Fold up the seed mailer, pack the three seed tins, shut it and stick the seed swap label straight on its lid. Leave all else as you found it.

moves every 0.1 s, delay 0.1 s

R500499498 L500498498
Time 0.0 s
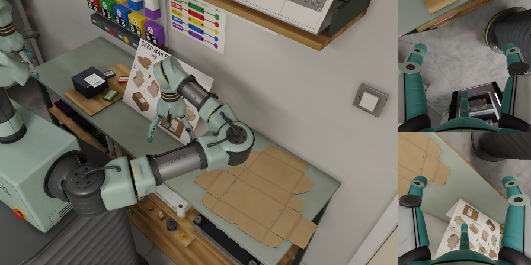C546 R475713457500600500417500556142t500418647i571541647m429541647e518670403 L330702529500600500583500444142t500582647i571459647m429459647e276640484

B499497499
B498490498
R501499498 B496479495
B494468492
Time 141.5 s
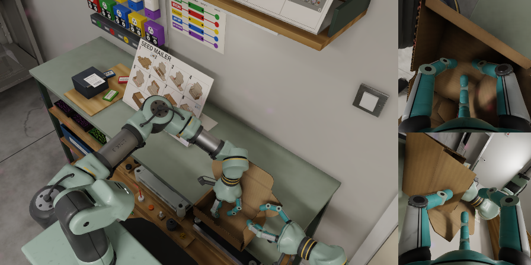C546 R541744392427520566485402512058t500465646i533519647m467519647e574723285 L516771418487598486471509595033t500525646i521488646m479487647e463679441

Rt500496501
R497500501
hold
hold
hold
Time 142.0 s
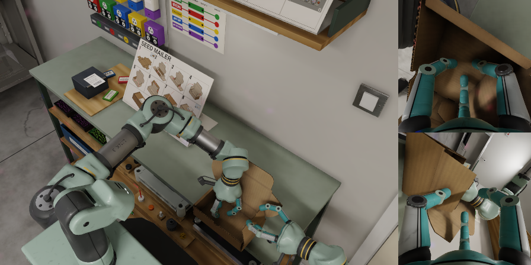C546 R541744392427520566485402513060t500462647i533519647m467519647e573723285 L516771418487598486471509595033t500525646i521488646m479487647e463679441

R499499500 Lt500505502m495501501
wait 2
R494500504501501501500
R488501508502502503500
R483504511 Lm496501501
R483508512t500502500i498499500m502499500 L496507499
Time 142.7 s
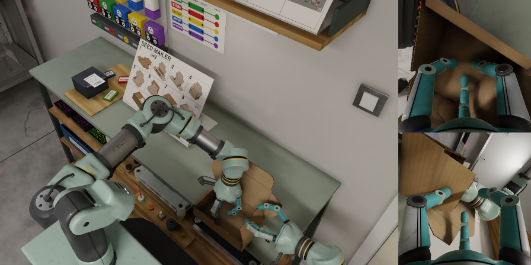C546 R539744393428518567486402512060t500461647i533519647m467519647e573724285 L516771418487598486471510595034t500525646i521488646m478487647e463680441

R487509509496500496500t500505500i496498500m505497500
R493510505491500490500t500505500
R499509500486500485500t500504500i496497500m505497500
R502510497484500482500t500501500i498499499m502499499
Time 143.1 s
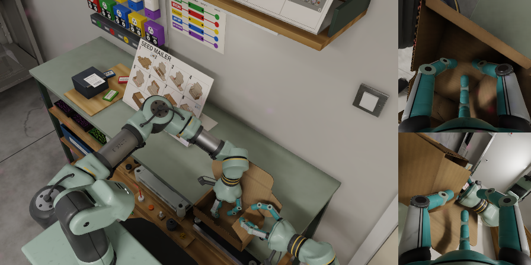C546 R536748396429527565480404518047t500470646i529517647m472516647e574722288 L516771418487598486471510595034t500525646i521488646m478487647e463680441

R505513495485500484500t500506499i489494497m511494497
R506515495487500486500t500512496i480489492m520489492
R506518495489500489500t500517493i474485487m526485486e506480507
R505518495491500490500t500514494i479488489m521488488
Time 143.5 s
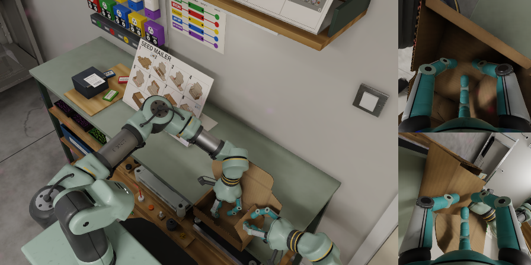C546 R538753394435548560465412532009t500486640i510506639m491506639e577713290 L516771418487598486471510595034t500525646i521488646m478487647e463680441

R503518497490500489500t500489506i511506507m488507507 Lt500504501
R500518499489500488500m484510510
R497515502487500486500t500483508
R493512505485500484500t500486506i511506505m490505504 Lt500503502
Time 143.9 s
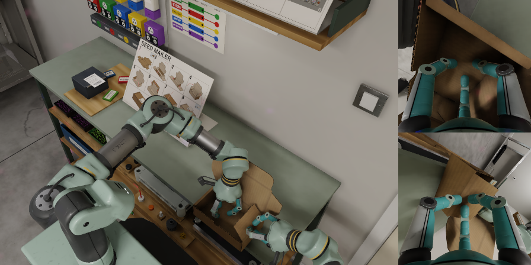C546 R540758393442561554455421541018t500486641i515511644m484511644e579707293 L516771417487598486471510595034t500526646i521488646m478488646e463680441

R492510506483500483500t500483507i510504504m491503503 Lt500500501i498501499m501501500
R492509506483500482500t500480509i510503504m492502503 Lt500496499i494504498m506503498
R491510506483500482500t500476509m494501502 Lt500492498i490506496m511506496
R492512506483500482500t500474510i507500502 Lt500493498i492505497
